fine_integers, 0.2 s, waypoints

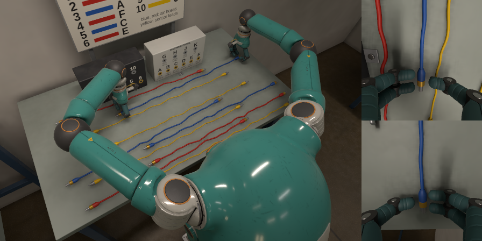R 597 -478 14, 1 -7 -100, 100 3 1, 21, tips 0 -19 130, 12 18 130, -12 18 130. L 577 191 17, -2 8 -100, -100 -1 1, 20, tips 0 19 130, 12 -18 130, -12 -18 130. Base. Camera -54 316 850, 46 -32 -83, -53 -85 3
59682,-47751,1429,21406,22160,-674,2076,0,-1941,12975,1151,1845,13025,-1151,1845,13025,57657,19124,1721,-21945,21805,1045,2025,0,1938,12961,1151,-1796,13028,-1151,-1797,13028,0,0,0

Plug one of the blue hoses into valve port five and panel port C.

59778,-47645,129,21355,22202,-643,2066,0,-1894,12987,1151,1915,13055,-1151,1915,13055,57656,19024,321,-22012,21793,1100,2040,0,1887,12989,1151,-1799,13019,-1152,-1800,13019,-3,1,0
